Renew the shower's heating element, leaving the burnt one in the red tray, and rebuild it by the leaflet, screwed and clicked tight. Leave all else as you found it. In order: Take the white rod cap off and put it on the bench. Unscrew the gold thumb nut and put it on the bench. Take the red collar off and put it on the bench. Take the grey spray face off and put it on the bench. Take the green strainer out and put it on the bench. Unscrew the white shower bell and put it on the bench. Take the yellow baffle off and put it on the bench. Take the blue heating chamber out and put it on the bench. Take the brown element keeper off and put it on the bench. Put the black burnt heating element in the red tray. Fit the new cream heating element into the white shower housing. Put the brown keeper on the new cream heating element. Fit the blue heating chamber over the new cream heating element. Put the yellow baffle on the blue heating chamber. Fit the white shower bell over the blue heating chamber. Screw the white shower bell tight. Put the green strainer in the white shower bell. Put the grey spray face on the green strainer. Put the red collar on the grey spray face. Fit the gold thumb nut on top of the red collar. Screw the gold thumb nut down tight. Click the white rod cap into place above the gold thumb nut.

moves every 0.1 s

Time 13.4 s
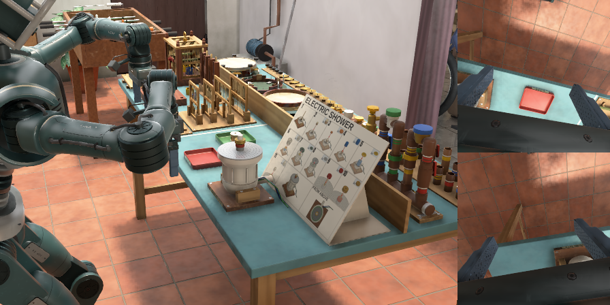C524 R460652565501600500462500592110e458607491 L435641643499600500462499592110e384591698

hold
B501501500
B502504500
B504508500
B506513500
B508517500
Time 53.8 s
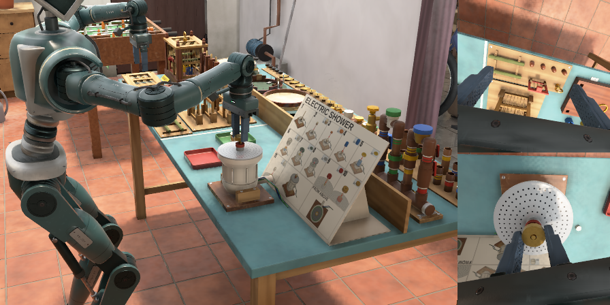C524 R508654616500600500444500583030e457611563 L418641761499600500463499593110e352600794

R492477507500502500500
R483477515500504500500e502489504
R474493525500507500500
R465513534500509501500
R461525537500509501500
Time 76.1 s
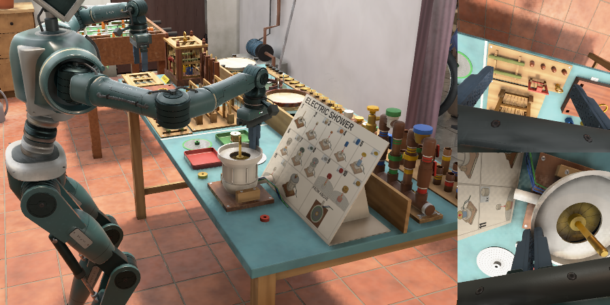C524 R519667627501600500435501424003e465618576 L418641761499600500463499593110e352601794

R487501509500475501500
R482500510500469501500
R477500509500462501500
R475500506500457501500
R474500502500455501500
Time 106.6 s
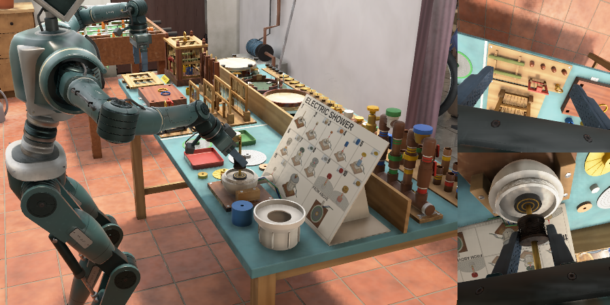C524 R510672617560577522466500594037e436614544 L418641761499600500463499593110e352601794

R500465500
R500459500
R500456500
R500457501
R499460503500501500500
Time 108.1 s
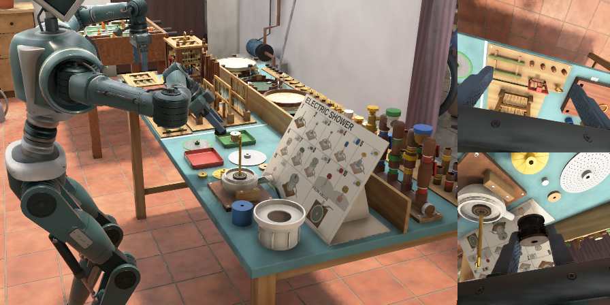C524 R495660649564576496505500600037e465617576 L418641761499600500463499593110e352601794

R479525541500506500500
R479526541501505500500e514506556
R479526541501504500500e511493559
R480527539500504500500e507492558
R482530535500503501500e502497552
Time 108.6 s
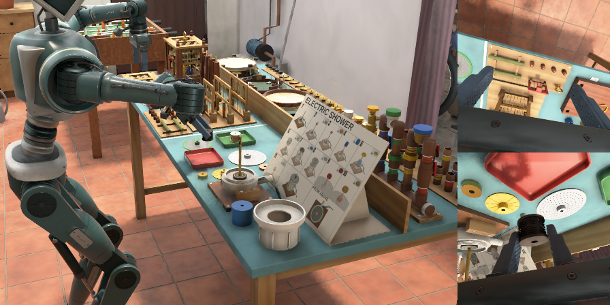C524 R484675671564576490515500599037e473619607 L418641761499600500463499593110e352601794

R489530523e499500535
R495526510e498505517
R498516503501500500500
hold
R500500500
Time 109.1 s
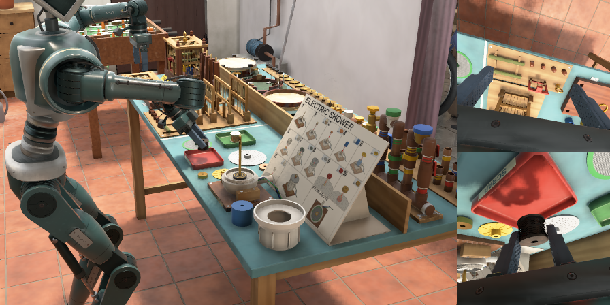C524 R481685678564576490516500599037e472621617 L418641761499600500463499593110e352601794

hold
R500503500
R500518500
R500532500
R500527500
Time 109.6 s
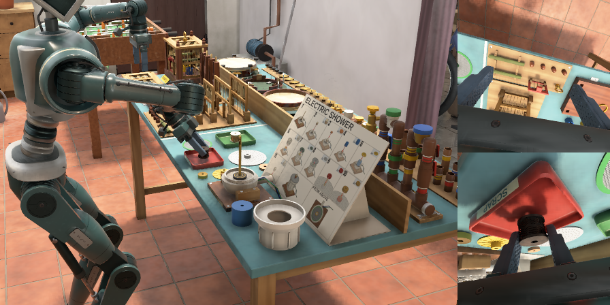C524 R481694678564577490516500599037e472625618 L418641761499600500463499593110e352601794

R500513500500501500517
hold
hold
R500500500
hold
hold
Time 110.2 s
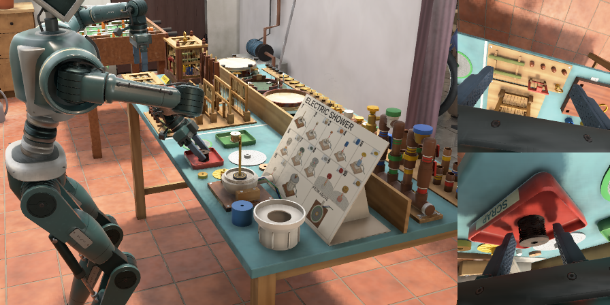C524 R481696678564576489517500598054e471627618 L418641761499600500463500593110e352601794

R500487501500499500500
R502476504500498500504
R509475514500495500500
R516482525499491500500
R524487536500487500500
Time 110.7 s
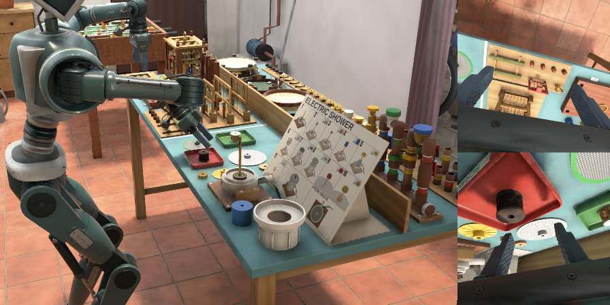C524 R486686685564576495507500600058e472620620 L418641761499600500463499593110e352601794

R528491543500485501500
R530494546500484500500
R530497548501483500500
R529499548501483500500
R528500546501483500500
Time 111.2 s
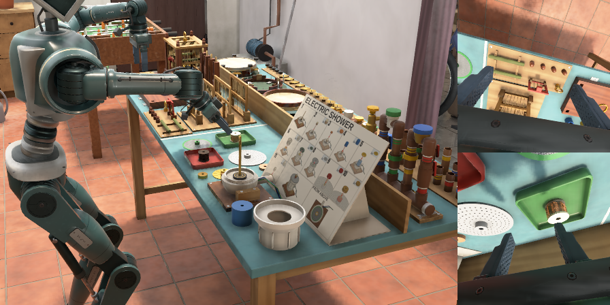C524 R503684710562577514478500597058e471618630 L418641761499600500463499593110e352601794

R523501539501486500500
R517502528500490499500
R509501515500494499500
hold
hold
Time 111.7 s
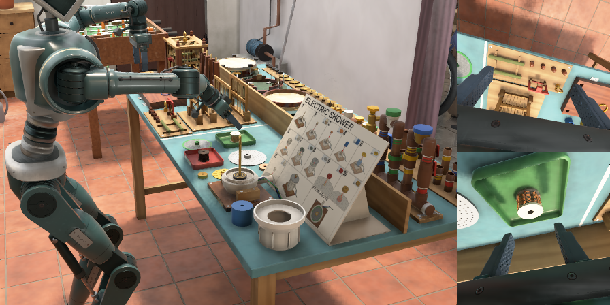C524 R509684720560576522465500594058e468619637 L418641761499600500463499593110e352601794

hold
R500501500
hold
R500507501
R501519502
R501526502
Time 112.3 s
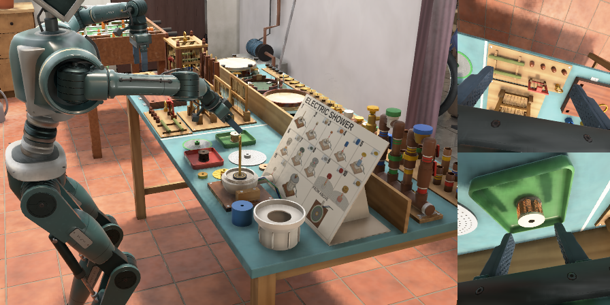C524 R509690720560577522465500594058e468621638 L418641761499600500463499593110e352601794

R501525502
R500518501500500500460
R500509500500500500460
R500502500501500500460
R500500500501500500460
